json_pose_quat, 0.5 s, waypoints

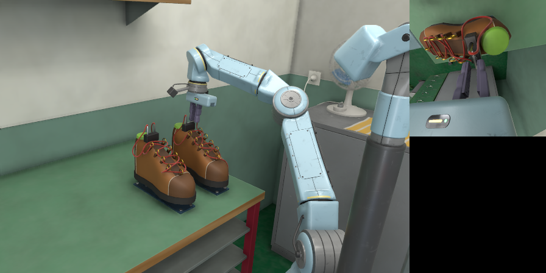R 604 -71 206, 0 12 -99, 100 1 0, 13. Base. Camera -193 708 563, 64 -68 -36, -71 -70 5
{"arm": {"position": [0.604, -0.071, 0.206], "rotation": [0.044, -0.701, -0.710, -0.043], "gripper": 0.013}, "base": [0.000, 0.000, 0.000]}

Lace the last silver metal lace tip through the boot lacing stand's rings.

{"arm": {"position": [0.604, -0.079, 0.203], "rotation": [-0.002, -0.703, -0.712, 0.001]}}
